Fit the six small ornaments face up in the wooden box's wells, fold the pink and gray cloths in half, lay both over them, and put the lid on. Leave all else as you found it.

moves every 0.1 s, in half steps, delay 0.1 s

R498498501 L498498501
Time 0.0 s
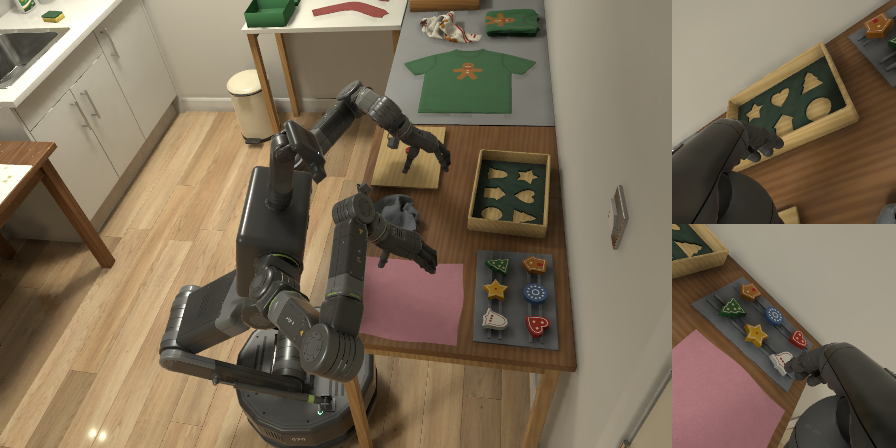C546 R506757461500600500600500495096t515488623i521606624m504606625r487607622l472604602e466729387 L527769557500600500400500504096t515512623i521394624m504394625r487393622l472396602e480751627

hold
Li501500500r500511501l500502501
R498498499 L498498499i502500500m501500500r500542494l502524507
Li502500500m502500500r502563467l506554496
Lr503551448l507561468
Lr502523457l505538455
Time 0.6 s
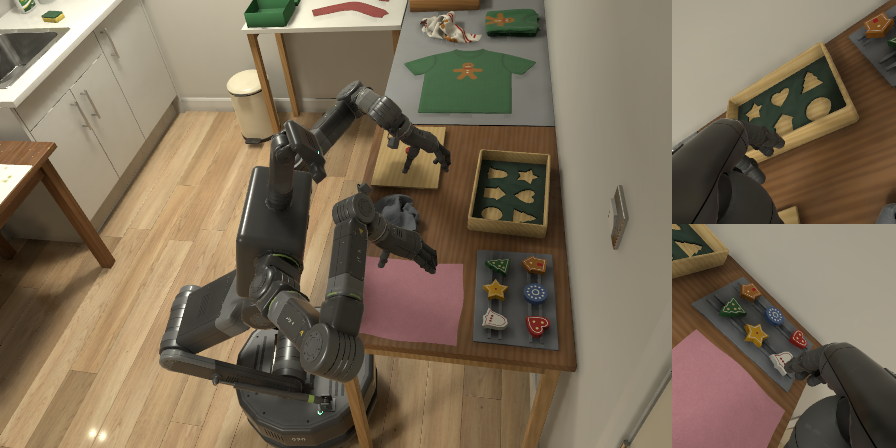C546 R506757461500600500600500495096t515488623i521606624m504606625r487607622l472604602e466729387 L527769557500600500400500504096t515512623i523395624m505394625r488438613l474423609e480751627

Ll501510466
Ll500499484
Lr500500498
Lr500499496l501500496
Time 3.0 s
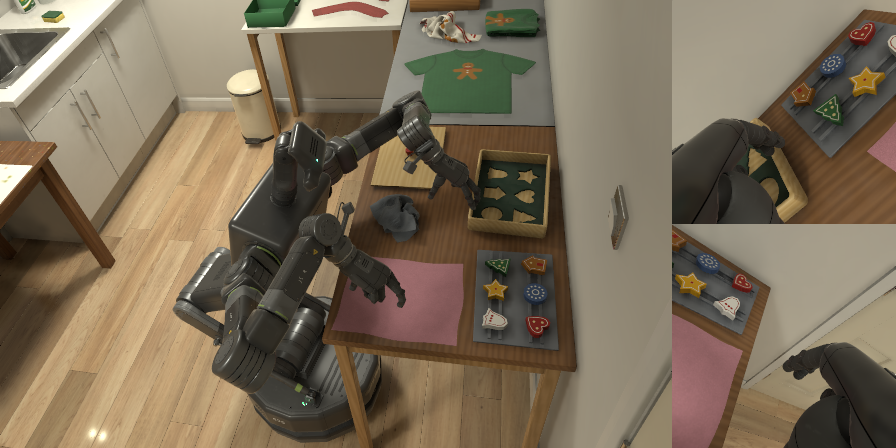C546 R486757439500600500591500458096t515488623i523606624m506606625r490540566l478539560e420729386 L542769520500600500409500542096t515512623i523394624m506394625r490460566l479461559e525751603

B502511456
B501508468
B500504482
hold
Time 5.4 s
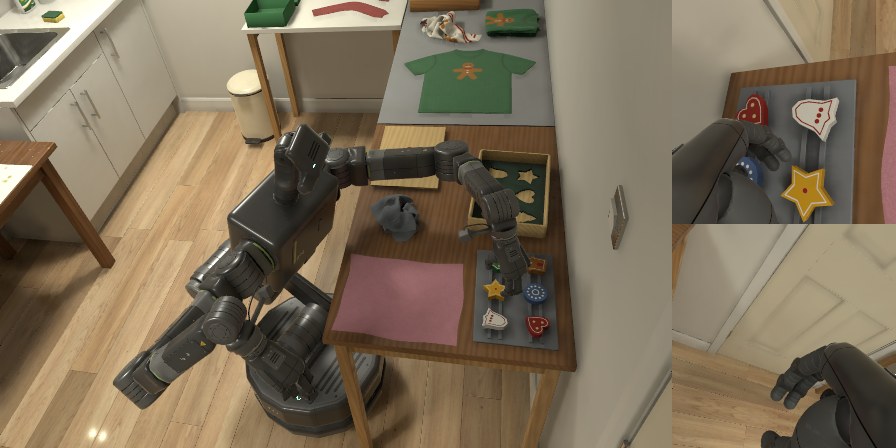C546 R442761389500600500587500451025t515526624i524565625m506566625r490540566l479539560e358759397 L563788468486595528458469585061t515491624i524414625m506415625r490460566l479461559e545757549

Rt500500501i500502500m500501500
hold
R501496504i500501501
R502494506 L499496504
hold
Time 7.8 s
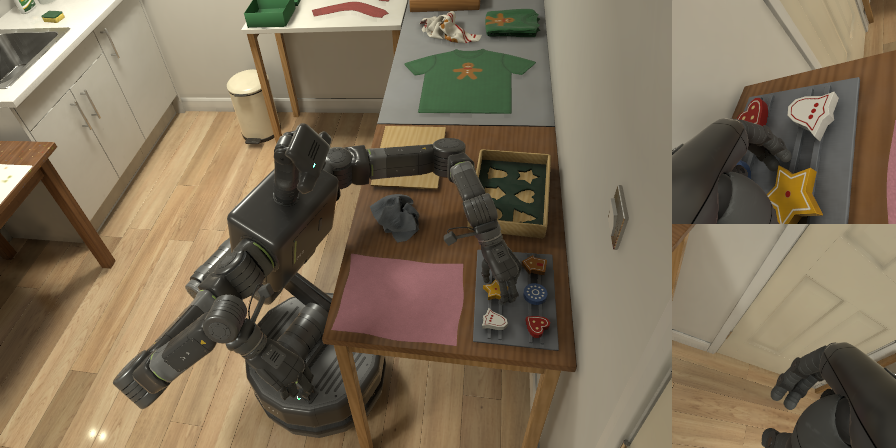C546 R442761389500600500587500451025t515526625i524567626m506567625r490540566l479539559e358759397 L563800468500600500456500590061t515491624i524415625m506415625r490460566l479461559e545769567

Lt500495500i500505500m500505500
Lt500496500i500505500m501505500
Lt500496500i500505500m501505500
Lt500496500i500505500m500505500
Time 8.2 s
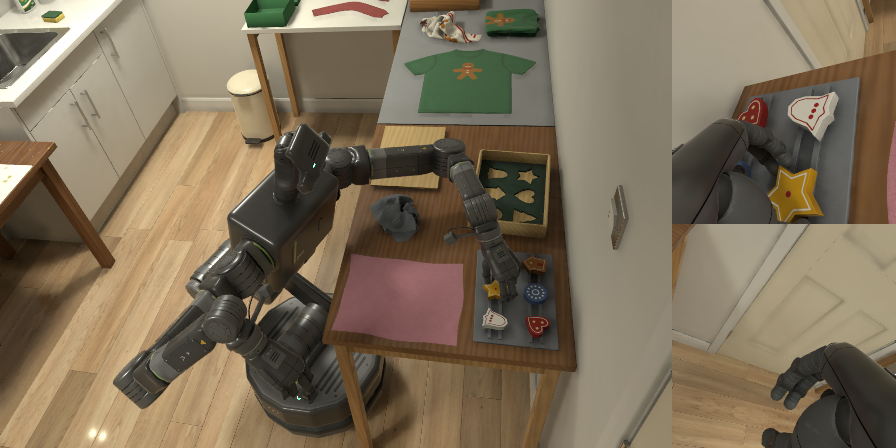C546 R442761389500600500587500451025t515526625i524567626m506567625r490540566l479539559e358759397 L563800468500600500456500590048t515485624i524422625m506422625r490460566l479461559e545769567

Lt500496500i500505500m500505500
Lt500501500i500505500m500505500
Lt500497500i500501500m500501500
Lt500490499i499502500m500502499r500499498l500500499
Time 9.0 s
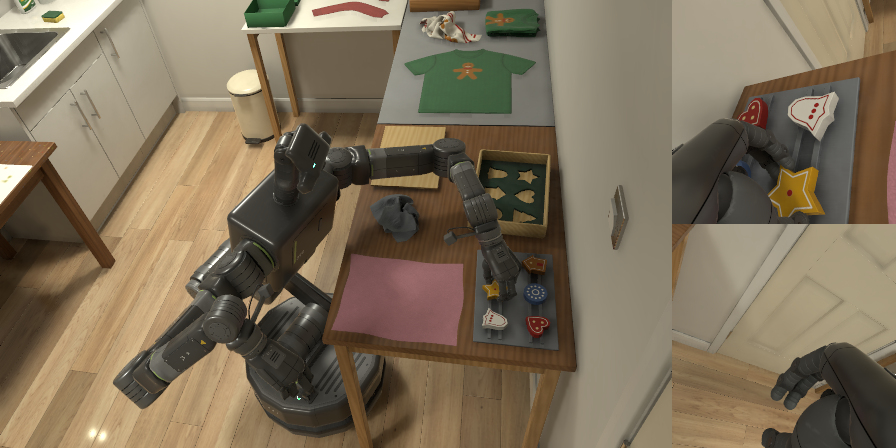C546 R442761389500600500587500451025t515526625i524567626m506567625r490540566l479539559e358759397 L563800468500600500456500590039t515480624i524426626m506427625r490460563l479461557e545769567

L504442513499502498500r500500497l501499498
L510430533500504500500i498508499m500507498r500500497l500500498
L523440562500506500500
L535466588500510500500r500499497l500500498
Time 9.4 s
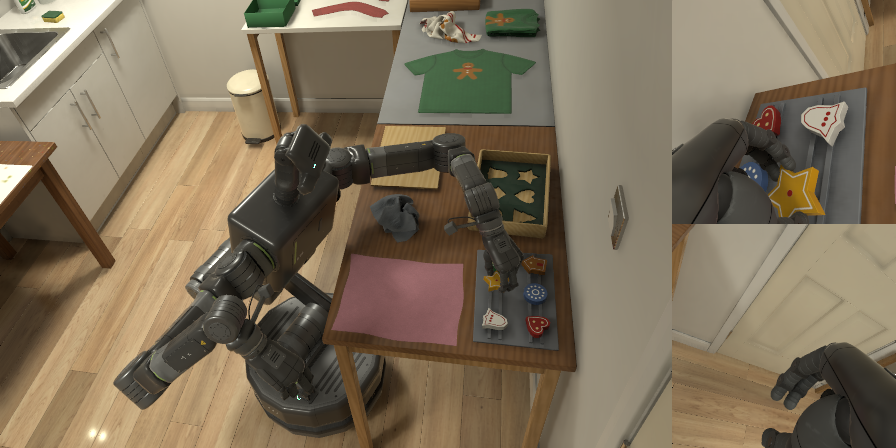C546 R442761389500600500587500451025t515526625i524567626m506567625r490540566l479539559e358759397 L564791471500600500457500590038t515480624i525427625m506428625r490460560l479460554e545764568

L542490606500512500500
L543498610500512500500
L543498608500512500500r500499499l500499499e475500576
L543498608500512500500e473498571
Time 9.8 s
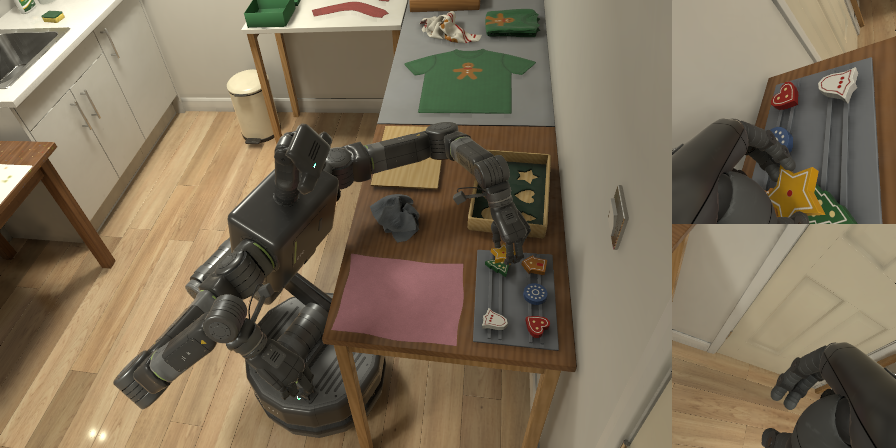C546 R442761389500600500587500451025t515526625i524567626m506567625r490540566l479539559e358759397 L573787492501600500464500593038t515480624i524427626m505428625r490459557l479460552e541764587

L543498610500512500500e471498565
L543500610501512502500t500486498r499499499l500499499
L543498608501512502500
L543500608500512500500
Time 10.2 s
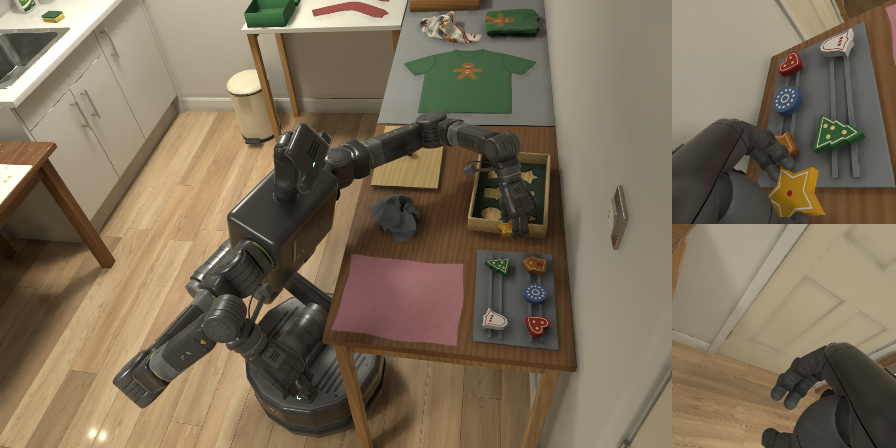C546 R442761389500600500587500451025t515526625i524567626m506567625r490540566l479539559e358759397 L582786514500600499473500596038t515480624i524427626m505428625r490458556l478458551e535764599

L543500608500512500500
L542498606502512499500
L543498608502514499500
L543498610502514499500
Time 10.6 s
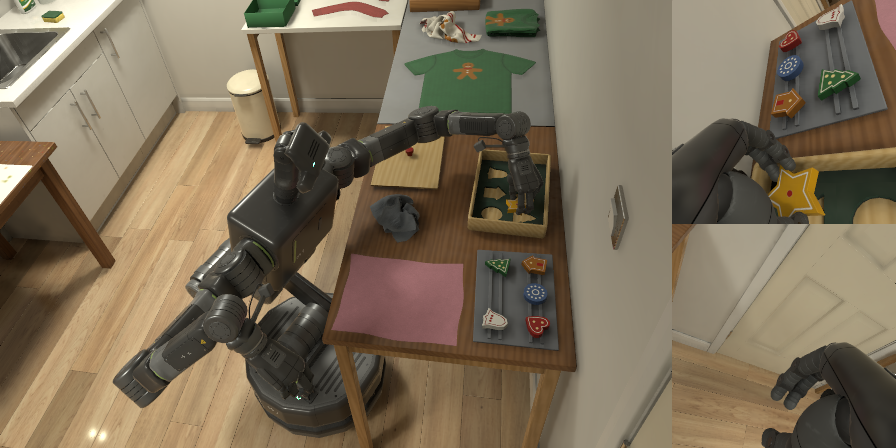C546 R442761389500600500587500451025t515526625i524567626m506567625r490540566l479539559e358759397 L591787535500600500481500598038t515480624i524427626m505428625r490458556l478458551e532764604

L541498609500512500500e497490505
L541496609500512500500e503486497
L543496608502512499500
L542498604502512499500
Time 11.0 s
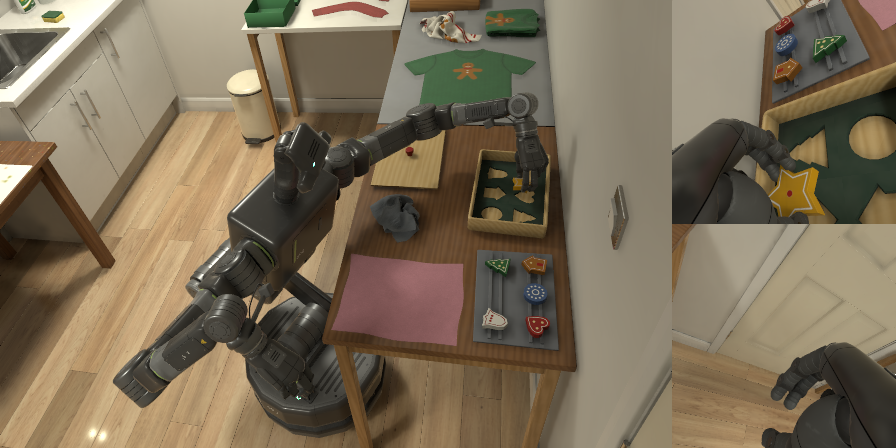C546 R442761390500600500587500451025t515526625i524567626m506567625r490540566l479539559e358759397 L599787555500600499488501599038t515480624i524427626m505428625r490458556l478458551e532763605

L536502594502512499500
L529512575502510499500
L519524549502506499500
L507534523
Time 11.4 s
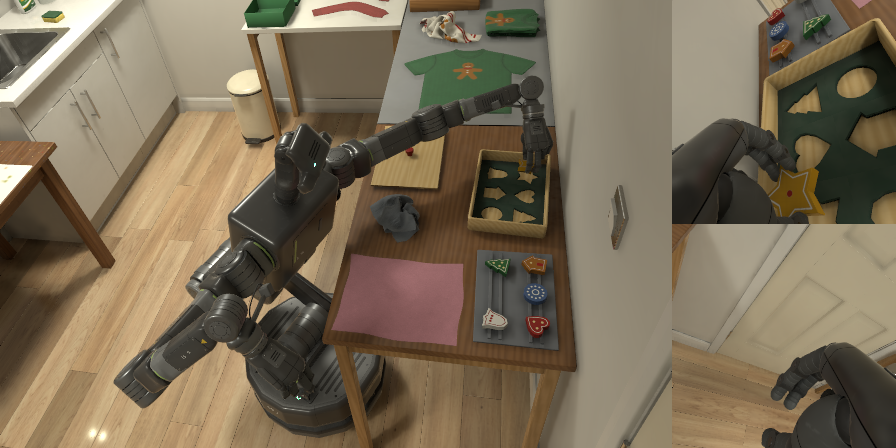C546 R442761390500600500587500451025t515526625i524567626m506567625r490540566l479539559e358759397 L607788574500600499496501600038t515480624i524427626m505428625r490458556l478458551e536760597

L500530508
L498516501
hold
hold
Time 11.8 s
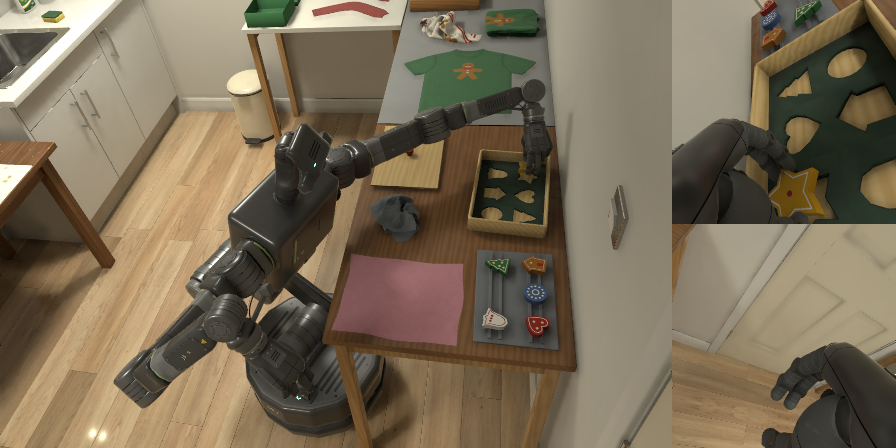C546 R442761390500600500587500451025t515526625i524567626m506567625r490540566l479539559e358759397 L608794577500600500497500600038t515480624i524427626m505428625r490458556l478458551e537761596

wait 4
L498496499
hold
hold
hold
L498512501
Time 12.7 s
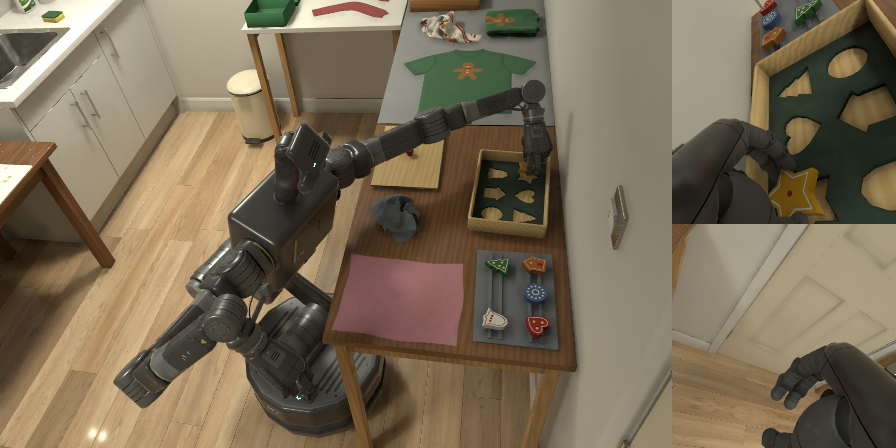C546 R442761390500600500587500451025t515526625i524567626m506567625r490540566l479539559e358759397 L608794576500600500497500600038t515480624i524427626m505428625r490458556l478458551e537761596

L500526500i498509498m501506498r500499500
L500528500
L500518500
L498510501
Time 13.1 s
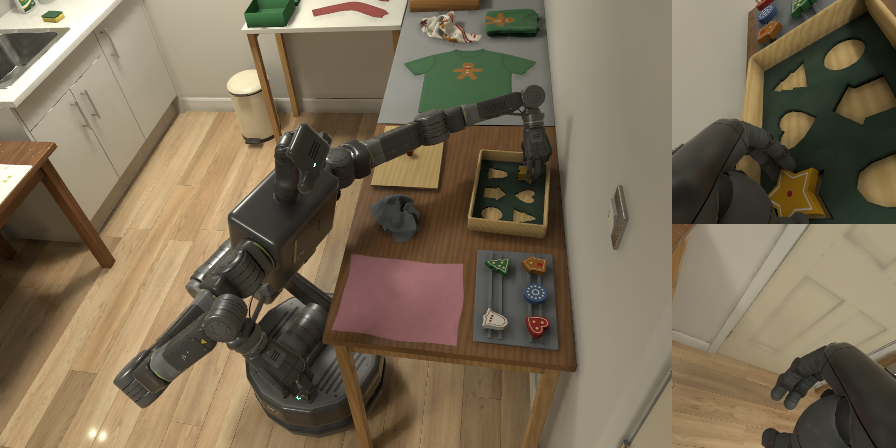C546 R442761390500600500587500451025t515526625i524567626m506567625r490540566l479539559e358759397 L608798576500600500497500600038t515481624i524427625m506428625r490457556l478458551e537763597

L498510501
L498510501
L498508501
L498504499
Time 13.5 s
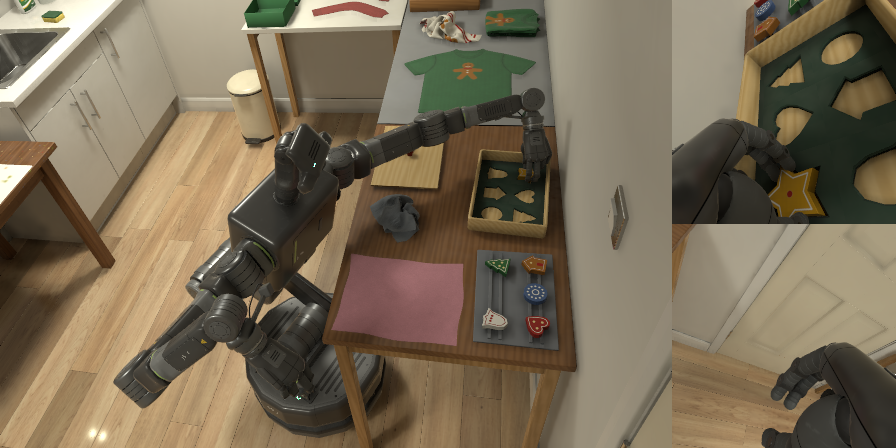C546 R442761390500600500587500451025t515526625i524567626m506567625r490540566l479539559e358759397 L608801576500600500497500600038t515481624i524428625m506428625r490457556l478458551e536764597

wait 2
Lt501489498i499506499m501504499
Lt500496500i499502500m500501500
Lt500501500i500499500m500499500
Lt500501500i500498500m500499500
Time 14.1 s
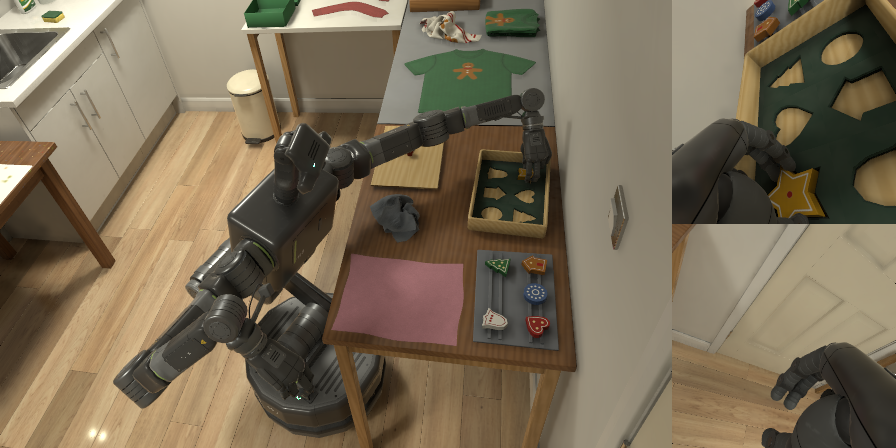C546 R442761389500600500587500451025t515526625i524567626m506567625r490540566l479539559e358759397 L608801576500600500497500600039t514482624i524428625m506428625r490457556l478458551e536764597

Lt500502500i500498500m500498500
Lt500503500i500497500m500497500
L499504502t500506500i499494500m500493500r500501501l500501501
Lt500507500i499493500m501492500r500500503
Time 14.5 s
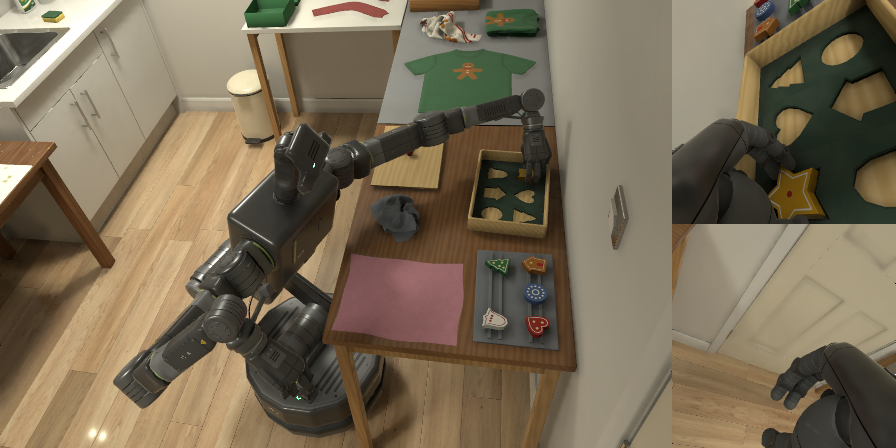C546 R442761389500600500587500451025t515526625i524567626m506567625r490540566l479539559e358759397 L608801576500600500497500600042t514483624i524425625m505425625r490457556l478458551e536764597

Li499493500m501493500r500501504l500501504
Lt501505500i500494500m501495500r500501507l501503505
L499500502r500502506l501502506
L499480502
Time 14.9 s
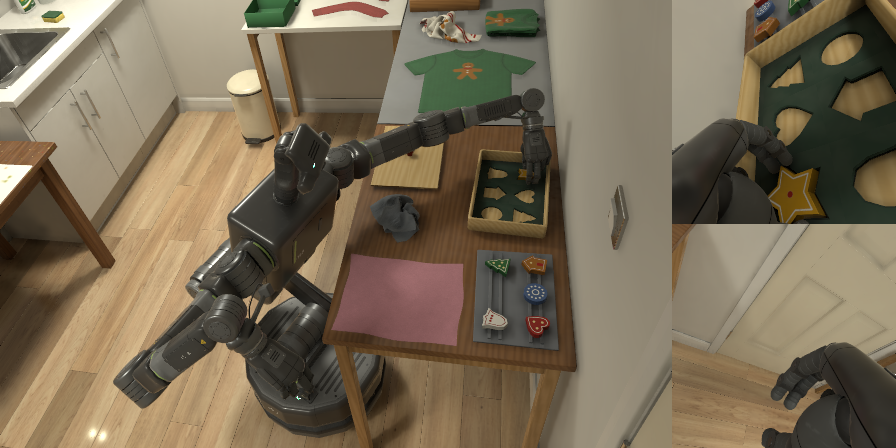C546 R442761389500600500587500451025t515526625i524567626m506567625r490540566l479539559e358759397 L608801576500600500497500600054t515488624i523419625m506418625r490459562l478461556e536764597

L498454499t501500500i500500501m500500501r500501503l501500503
L494428481t500494500i500502500m500502500r500500501
L489422457500504500500t500488500i500506500m500505500r500500499l501499499
L486448425500508500500t500499500i500501500m500501500r500500501l500500501e503484491
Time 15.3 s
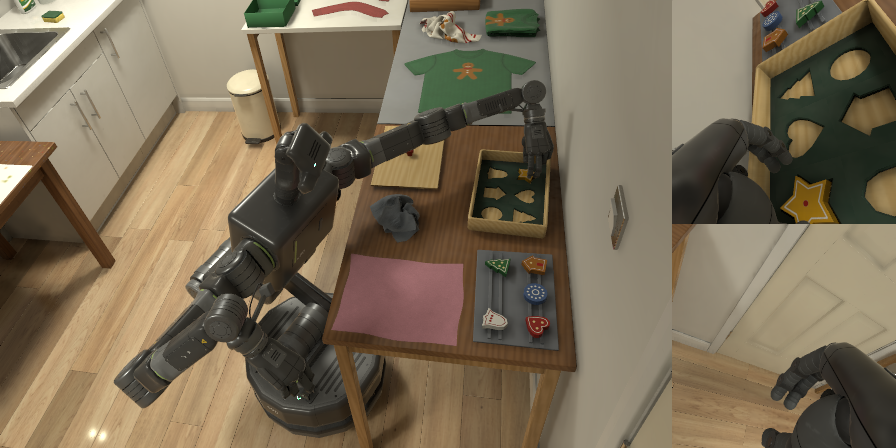C546 R442761390500600500587500451025t515526625i524567626m506567625r490540566l479539559e358759397 L608791574500600500497500600053t515486624i524418625m506418625r490460566l479461559e537761596

L482478397500510500500t500502500i500501500m500501500r500500501l500500501
L478496384500510500500i500499500
L477498380500512500500
L477496382498512501500
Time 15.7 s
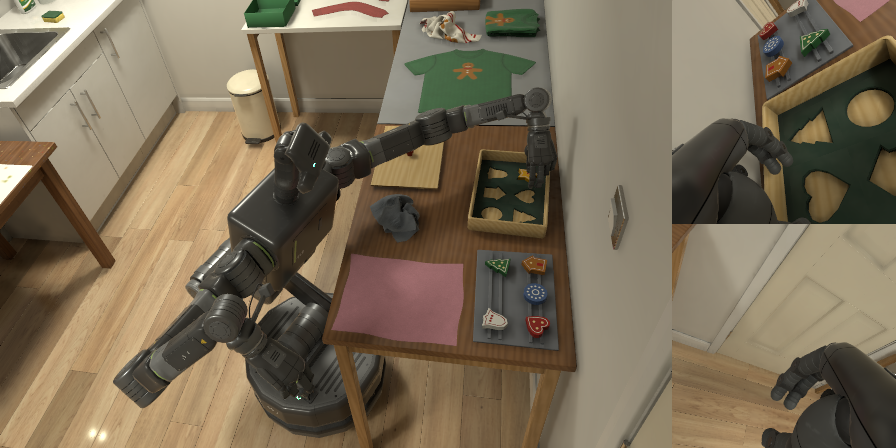C546 R442761390500600500587500451025t515526625i524567626m506567625r490540566l479539559e358759397 L604787554500600500504500600051t515486624i524420625m506420625r490460566l479461560e538761594

L480498383498512501500
L478498384498512501500
L478498384499512498500e518500449
L477496382499512498500e518496442
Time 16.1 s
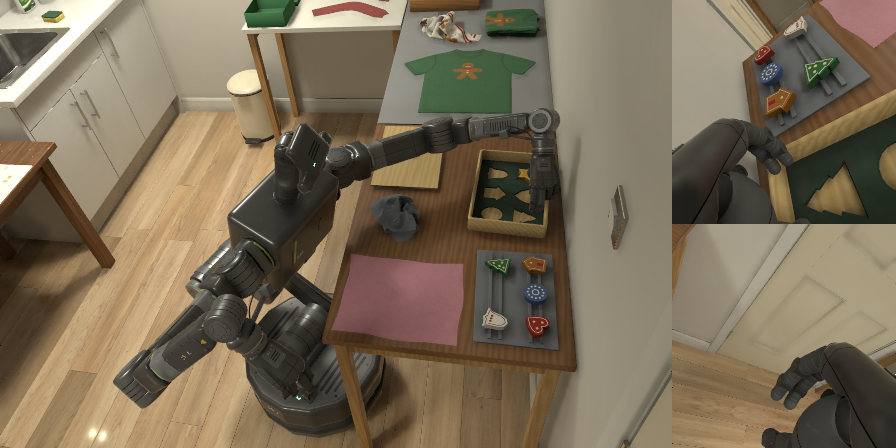C546 R442761389500600500587500451025t515526625i524567626m506567625r490540566l479539559e358759397 L600787530500600500513500599051t515486624i524420625m506420625r490460566l479461560e541763586

L480496383500510500500e517496432
L479498381500510500500e515498425
L480498385498512499500e514494421
L479500387498512499500
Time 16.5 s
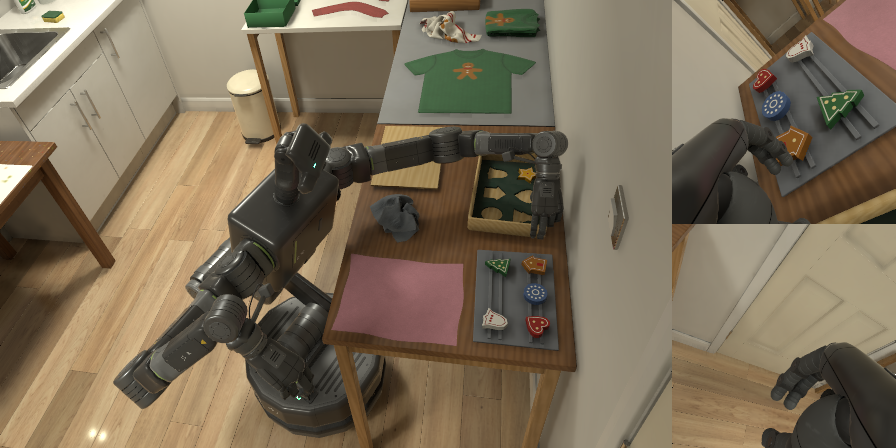C546 R442761389500600500587500451025t515526625i524567626m506567625r490540566l479539559e358759397 L595787503500600500522500598051t515486624i524420625m506420625r490460566l479461560e545762569

L480504397500512500500
L485518427
L493530462
L497526490
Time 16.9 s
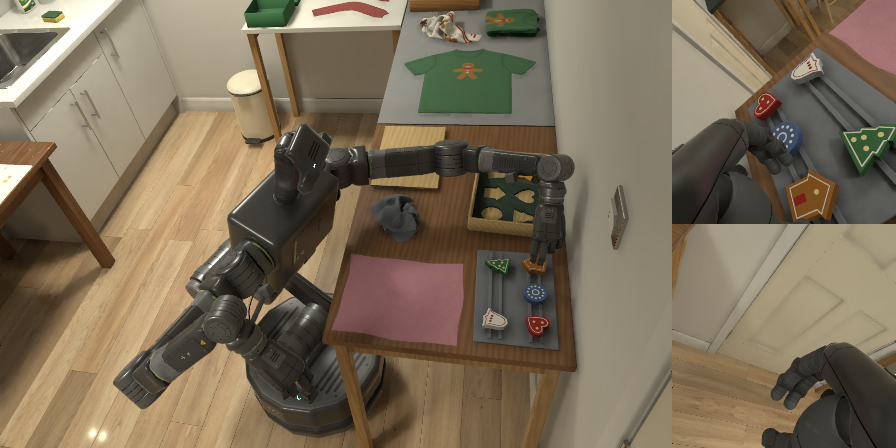C546 R442761389500600500587500451025t515526625i524567626m506567625r490540566l479539559e358759397 L592789487500600501527499596051t515486624i524420625m506420625r490460566l479461560e546761557

hold
hold
hold
hold
hold
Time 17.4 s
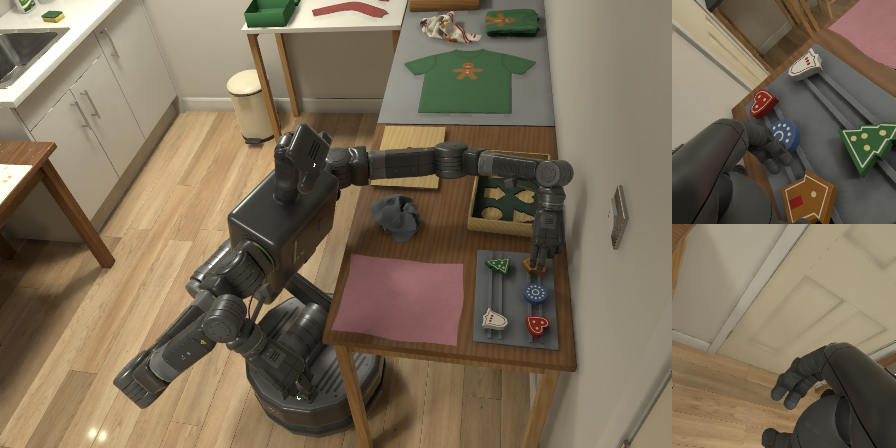C546 R442761389500600500587500451025t515526625i524567626m506567625r490540566l479539559e358759397 L592792487500600500527500596051t515486624i524420625m506420625r490460566l479461560e546763557

hold
L501498504
hold
hold
L499498502
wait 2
L499510502t500505500i500496500m500495500
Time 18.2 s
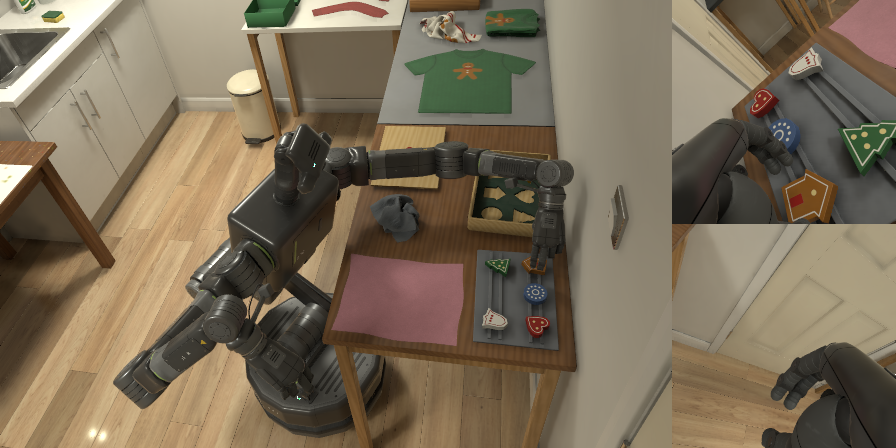C546 R442761389500600500587500451025t515526625i524567626m506567625r490540566l479539559e358759397 L593792487500600500527500596051t515486624i524420625m506420625r490460566l479461560e546763557

L499520502498502501500
L499526502
L499524502
L498522501i500499500
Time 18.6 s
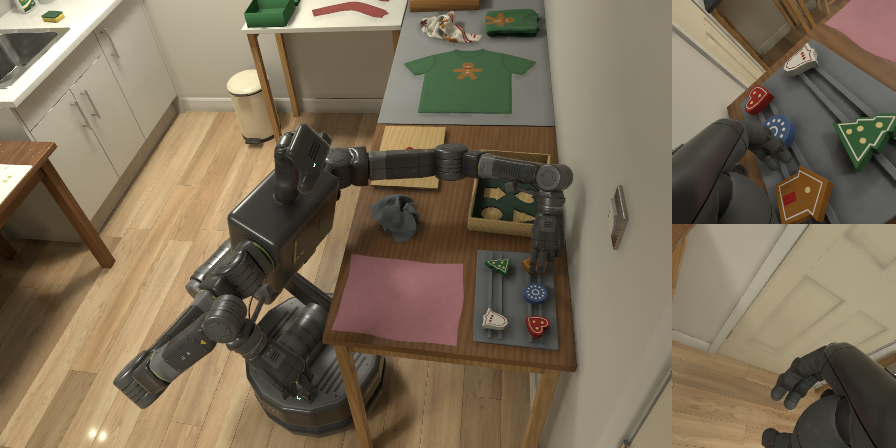C546 R442761389500600500587500451025t515526625i524567626m506567625r490540566l479539559e358759397 L592797487500600500528501596060t515491624i524416625m506415625r490460566l479461560e546766558

L498520501
L498512501
hold
L499498502
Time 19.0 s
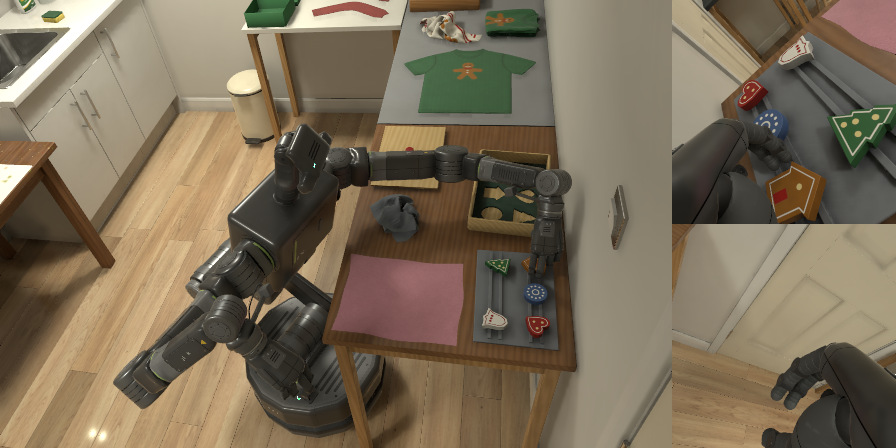C546 R442761389500600500587500451025t515526625i524567626m506567625r490540566l479539559e358759397 L592800487500600499527501596061t515491624i524416625m506415625r490460566l479461560e546768558

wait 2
Lt500494500i500505500m500505500
hold
Li500505500m500505500
Lt500496500i500505500m500505500
Lt500496500i500505500m500505500
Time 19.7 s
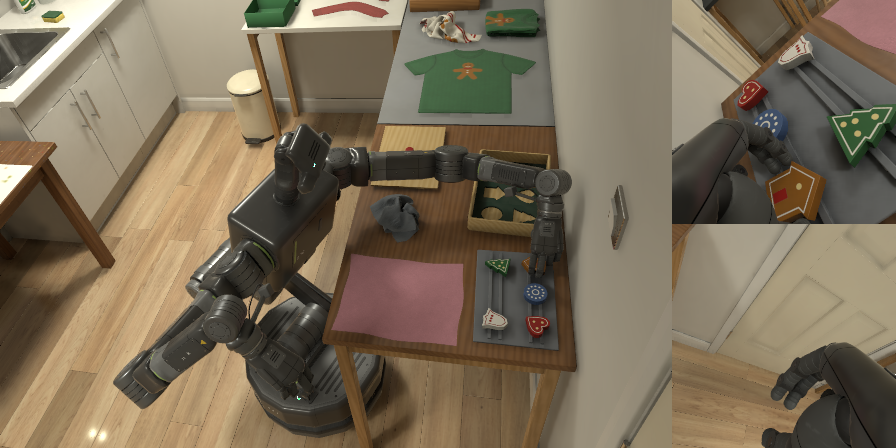C546 R442761389500600500587500451025t515526625i524567626m506567625r490540566l479539559e358759397 L592800487500600499527501596051t515486624i524420625m506420625r490460566l479461560e546768558

Li500505500m500505500
Lt500496500i500505500m500505500
Lt500501500i500505500m500500501
Lt500499500i500501500m500501500
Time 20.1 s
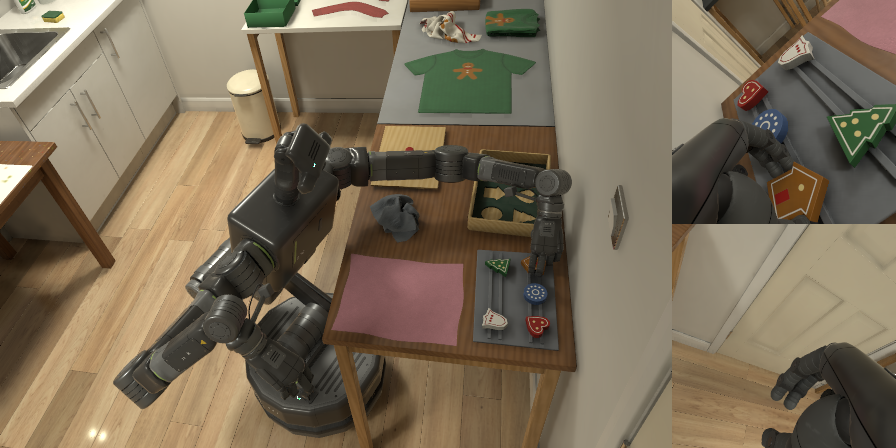C546 R442761389500600500587500451025t515526625i524567626m506567625r490540566l479539559e358759397 L592800487500600499527501596043t515483624i524426625m506425625r490460566l479461560e546768558

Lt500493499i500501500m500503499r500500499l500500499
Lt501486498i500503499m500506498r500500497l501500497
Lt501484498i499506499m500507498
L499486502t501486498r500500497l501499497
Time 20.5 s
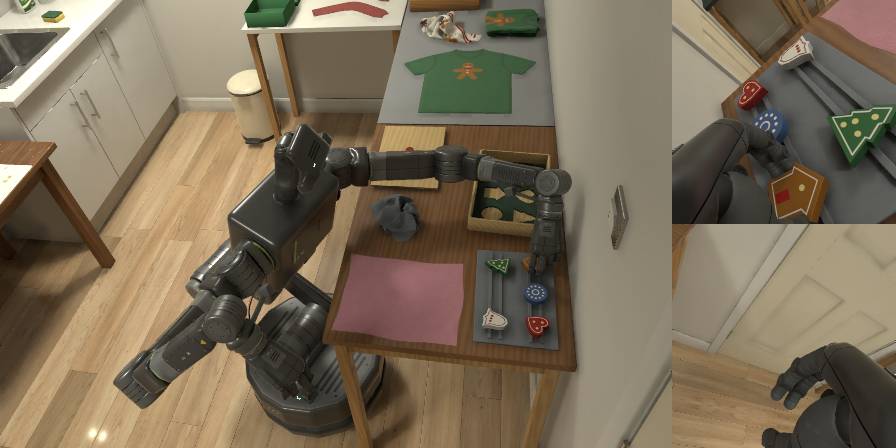C546 R442761389500600500587500451025t515526625i524567626m506567625r490540566l479539559e358759397 L592800487500600499528501596041t515482624i524427626m506426625r490460565l479461559e546768558

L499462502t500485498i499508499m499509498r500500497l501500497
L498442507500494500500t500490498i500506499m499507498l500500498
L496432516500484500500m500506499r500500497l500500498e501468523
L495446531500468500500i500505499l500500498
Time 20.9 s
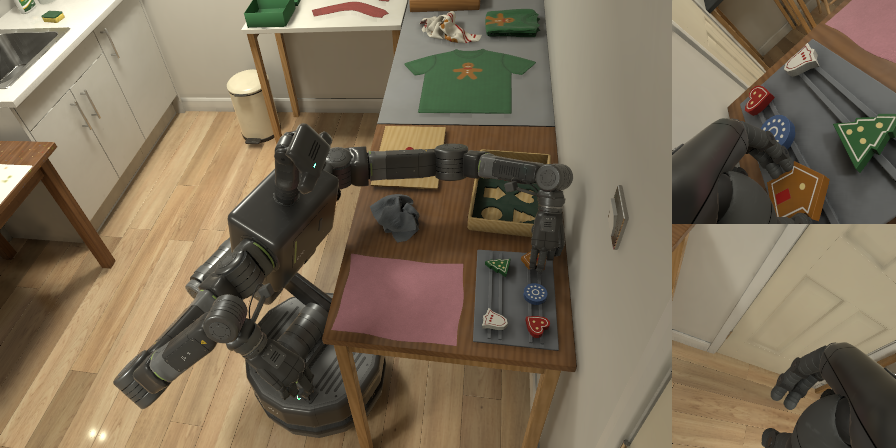C546 R442761389500600500587500451025t515526625i524567626m506567625r490540566l479539559e358759397 L592794487500600499526501596040t515482625i523428626m506426625r490460561l479461555e546765558

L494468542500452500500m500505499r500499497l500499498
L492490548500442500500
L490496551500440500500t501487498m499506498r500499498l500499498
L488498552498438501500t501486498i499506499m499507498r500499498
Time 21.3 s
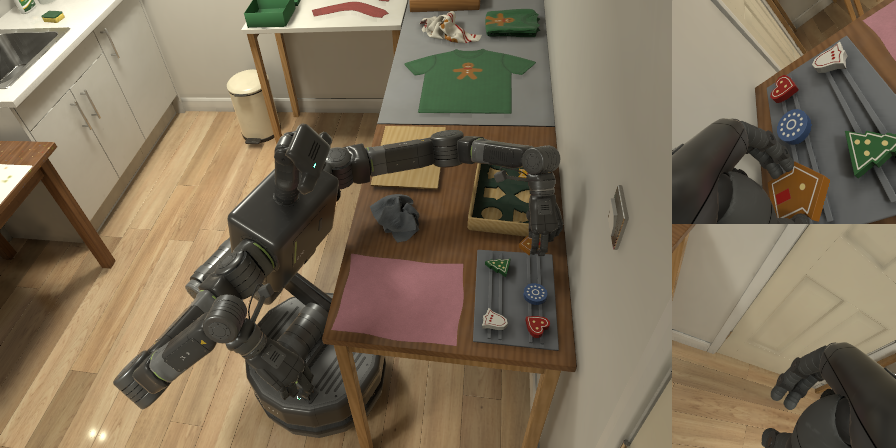C546 R442761389500600500587500451025t515526625i524567626m506567625r490540566l479539559e358759397 L591787494500600500497500600040t515482624i524428625m507426626r490459558l479460553e545763572

L488498552498436501500t501485498i499507499l500499499
L488498552500436500500m500507498r500499499l500499499
L488498552500438500500r500499499
L488498552501438502500r499498499e478488551
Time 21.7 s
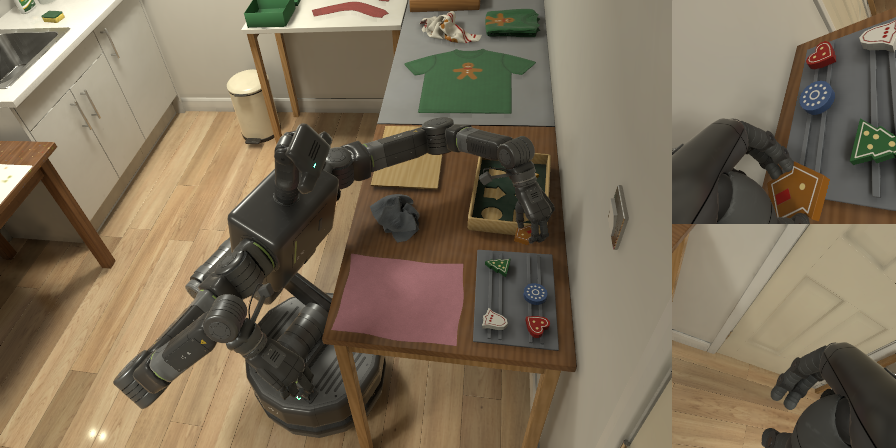C546 R442761389500600500587500451025t515526625i524567626m506567625r490540566l479539559e358759397 L589787504501600500455501590040t515482624i523428626m506427625r490458556l478459551e540764588

L490498551501438502500
L490496551500438500500
L490498551500438500500
L490498551500438500500
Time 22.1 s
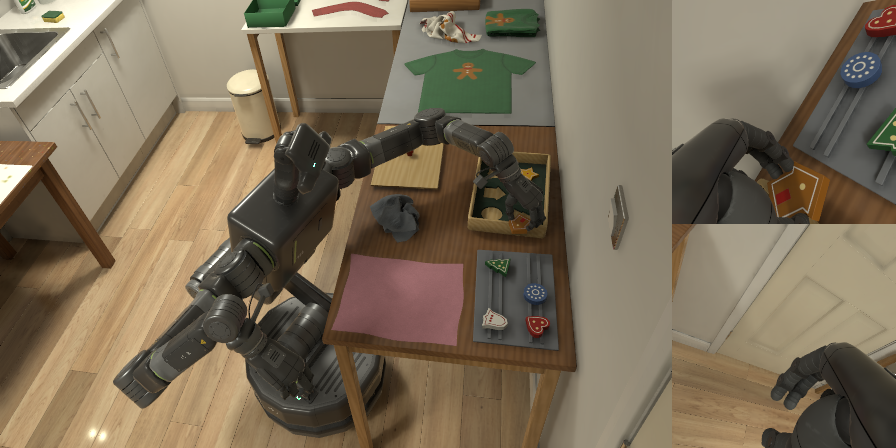C546 R442761389500600500587500451025t515526625i524567626m506567625r490540566l479539559e358759397 L587787515500600500422500562040t515482625i523428626m506427625r490457556l478458551e536762598

L490498551500438500500
L488498550500436500500
L488498552501436502500
L488498552501438502500
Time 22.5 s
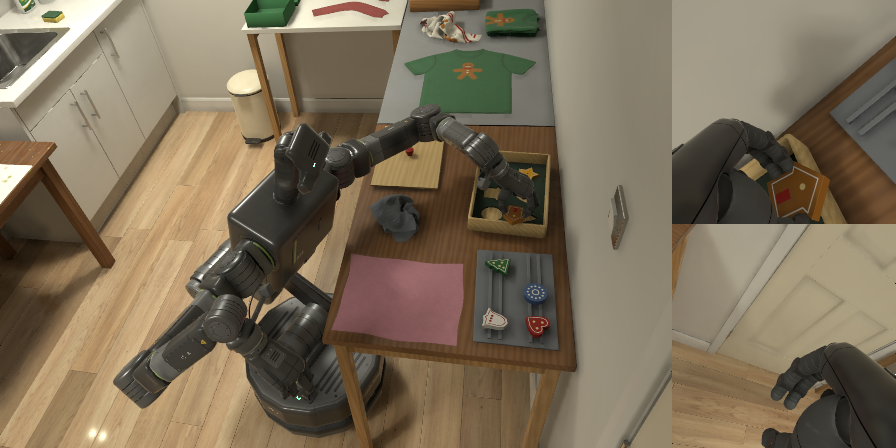C546 R442761389500600500587500451025t515526625i524567626m506567625r490540566l479539559e358759397 L585787526501600500402501518040t515482625i523428626m506427625r489457556l478458551e534762602

L490498551500438500500e500492500
L490496551500438500500e501492498
L488496552500436500500e503494495
L488498550500438500500e504498493
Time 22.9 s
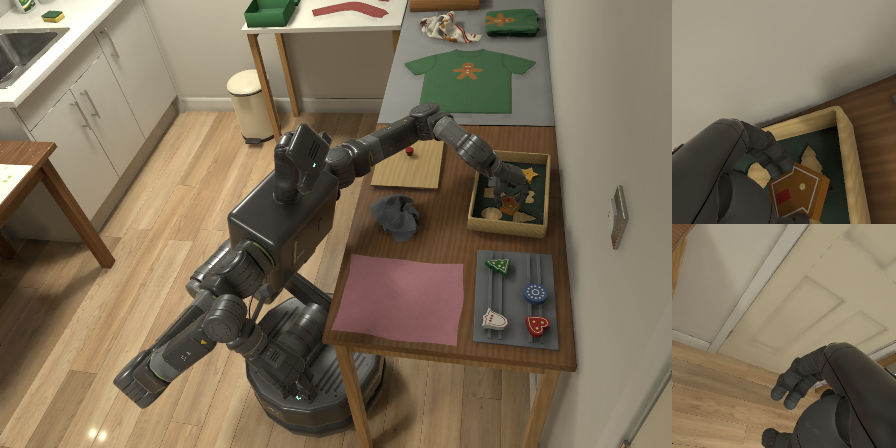C546 R442761389500600500587500451025t515526625i524567626m506567625r490540566l479539559e358759397 L584787536500600500403500475040t515482625i523428626m506427625r489457556l478458551e534761602

L490500549500438500500e505496490
L490500549501440502500e501476498
L491498547501442502500e495444504
L491496547500444500500t500488498i500506499m500505499e490428507
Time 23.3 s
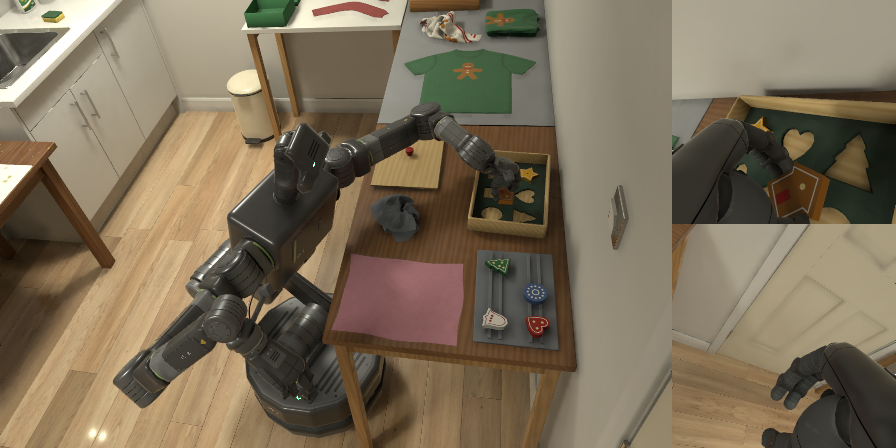C546 R442761389500600500587500451025t515526625i524567626m506567625r490540566l479539559e358759397 L582787545500600500419500441040t515482625i523428626m506427625r489457556l478458551e534759601

Re500496500 L490494549500442500500e487424504
L488498552500438500500e485430498
L490500551500436500500i500505499e488436493
L491504547500442500500t500487497i500506498m499507498e489450493
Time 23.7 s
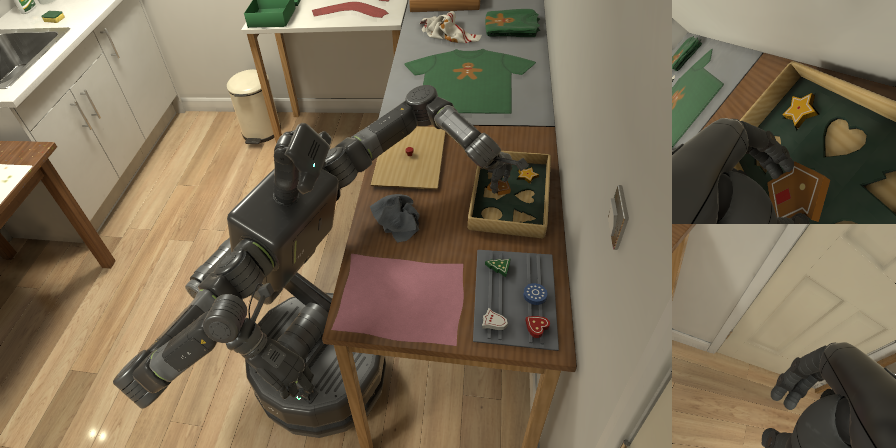C546 R442761389500600500587500451025t515526625i524567626m506567625r490540566l479539559e358759397 L580787555500600499454499411040t515482624i524428626m507426626r489457556l478458551e531742602

L493510540502454499500t500488498i500505499m499506499e493470496
L492518529502468501500t500489498m499505499e498490499
L494530516501484502500e502504499
L498534507
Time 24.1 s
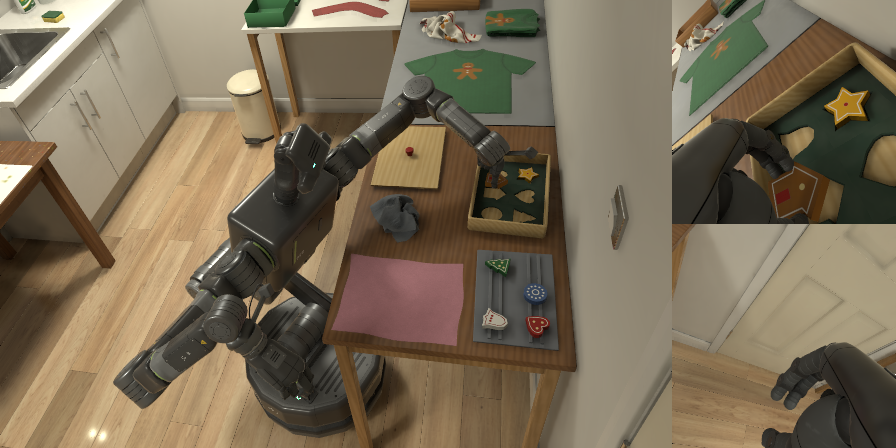C546 R442761389500600500587500451025t515526625i524567626m506567625r490540566l479539559e358759397 L579790562500600500482500402040t515482624i524428625m506426626r489457556l478458551e530738602

L499524502
hold
hold
hold
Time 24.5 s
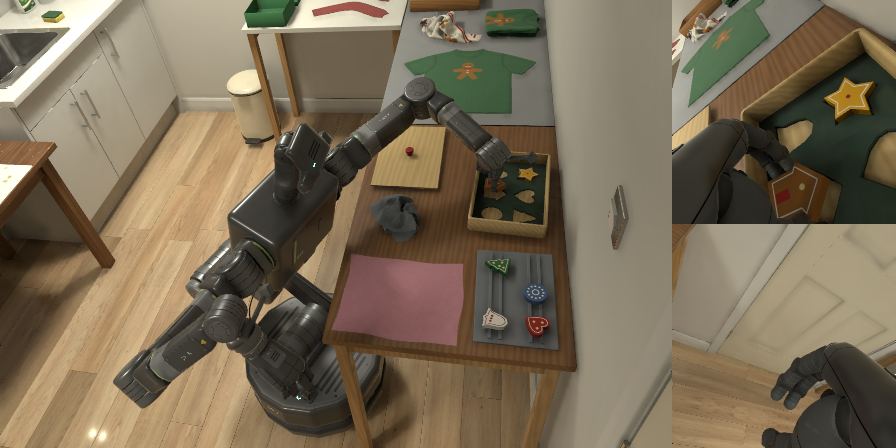C546 R442761389500600500587500451025t515526625i524567626m506567625r490540566l479539559e358759397 L579794563500600500482500402040t515482624i524428625m506426626r489457556l478458551e530739602

Lt501490498
hold
hold
hold
L499510498
